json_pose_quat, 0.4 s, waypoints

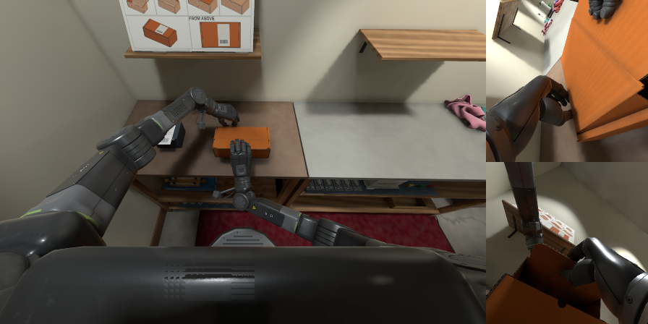R 462 35 895, 99 12 -11, 10 2 99, 0, tips 16 40 123, 21 53 125, 5 52 126, -13 52 122, -28 53 110. L 621 62 831, 24 -9 -97, -6 99 -11, 13, tips 15 -32 125, 21 -61 125, 4 -61 126, -12 -62 122, -28 -64 109. Base. Head 0 58. Camera 67 1 1410, 52 0 -86, 0 -100 0
{"right": {"position": [0.462, 0.035, 0.895], "rotation": [0.446, 0.491, 0.558, 0.497], "gripper": 0.000, "thumb": [0.016, 0.040, 0.123], "index": [0.021, 0.053, 0.125], "middle": [0.005, 0.052, 0.126], "ring": [-0.013, 0.052, 0.122], "little": [-0.028, 0.053, 0.110]}, "left": {"position": [0.621, 0.062, 0.831], "rotation": [0.119, -0.035, 0.991, -0.049], "gripper": 0.013, "thumb": [0.015, -0.032, 0.125], "index": [0.021, -0.061, 0.125], "middle": [0.004, -0.061, 0.126], "ring": [-0.012, -0.062, 0.122], "little": [-0.028, -0.064, 0.109]}, "base": [0.000, 0.000, 0.000], "head": [0.000, 1.013]}

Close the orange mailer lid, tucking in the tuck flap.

{"right": {"position": [0.467, 0.035, 0.916], "rotation": [0.457, 0.481, 0.543, 0.515], "thumb": [0.020, 0.070, 0.107], "index": [0.019, 0.036, 0.117], "middle": [0.005, 0.041, 0.120], "ring": [-0.012, 0.046, 0.120], "little": [-0.026, 0.050, 0.109]}, "left": {"position": [0.616, 0.061, 0.828], "rotation": [0.115, -0.029, 0.992, -0.049], "thumb": [0.017, -0.033, 0.125], "index": [0.023, -0.062, 0.126], "middle": [0.004, -0.062, 0.125], "ring": [-0.012, -0.061, 0.122]}, "base": [0.000, 0.000, -0.001], "head": [-0.005, 1.006]}
